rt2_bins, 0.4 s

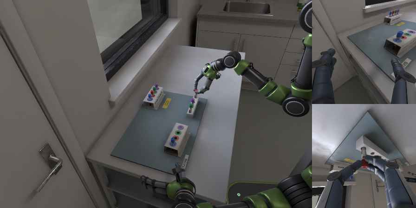R 460 -362 87, 52 33 -79, -54 84 0, 7, tips 0 -12 145, 12 10 146, -12 14 146. L 619 144 80, 58 -71 -40, -80 -57 -16, 126, tips 0 75 145, 12 -74 147, -12 -74 147. Base. Camera 569 561 778, 10 -75 -65, -99 -9 -5

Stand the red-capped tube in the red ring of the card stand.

0 128 128 164 128 128 128 255 128 128 128 128 128 128 128 127 128 128 128 128 128 128 128 0 128 128 128 128 128 128 128 128 128 128 128 128
